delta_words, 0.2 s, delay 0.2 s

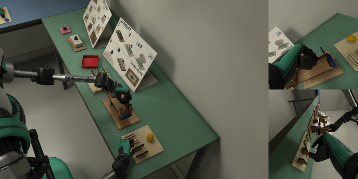R 34 1202 660, 60 66 45, -47 -16 87, 7, tips 15 31 124, 15 63 125, 7 43 74, -10 40 66, -21 39 60. L -19 1134 907, 7 99 -8, -87 2 -49, 0, tips 16 -40 124, 25 -54 125, 7 -54 125, -10 -43 55, -22 -42 51. Base. Camera 1266, 3 75 66, 100 -4 0

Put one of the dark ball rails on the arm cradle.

R right 0 open 1t500500500i500500500m500500500r500500500l500500500 L right 1 down 20 away 1 tipaway 0t502486495i498507497m499507496r500500500l500500500 B500500500
